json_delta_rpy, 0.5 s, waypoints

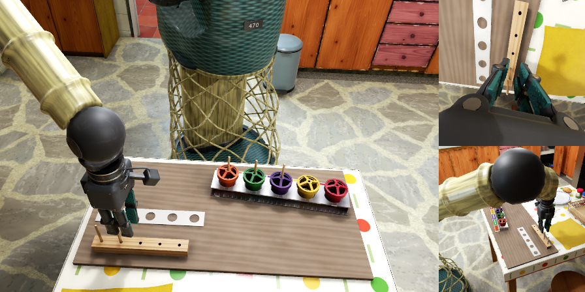R 652 -477 811, 1 0 -100, 87 -50 0, 21. Camera 1096 -445 1401, -68 26 -68, 35 94 2

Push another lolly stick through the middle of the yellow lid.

{"arm": {"position": {"x": 0.8, "y": -0.9, "z": -22.1}, "rotation": {"roll": -0.1, "pitch": 0.0, "yaw": 0.5}}}
